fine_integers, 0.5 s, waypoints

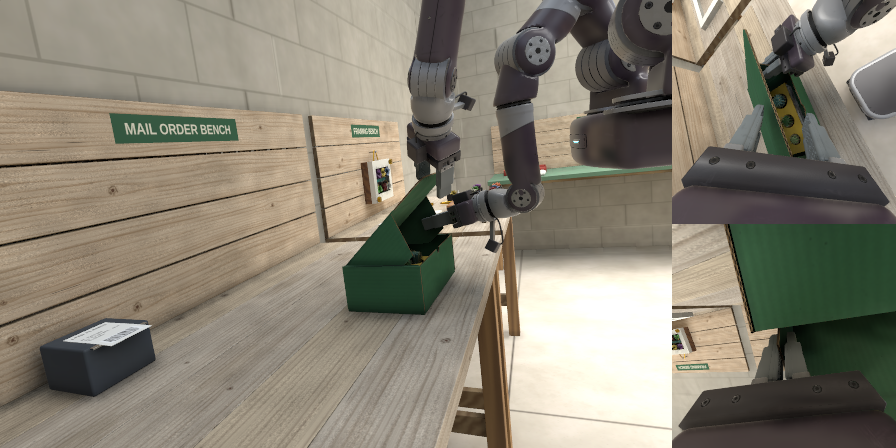R 449 -118 124, 95 -21 -24, 21 98 0, 10. L 397 43 234, 20 -60 -77, -67 50 -56, 55. Base. Camera 213 885 301, 43 -89 -15, -90 -41 -13
44925,-11778,12421,1943,18069,-1514,1045,39681,4262,23442,11502,-26641,10324,5537,0,0,0

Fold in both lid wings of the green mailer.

44958,-11798,12389,1993,18077,-1544,968,39693,4131,23285,11453,-26580,10356,5537,-1,-8,-2
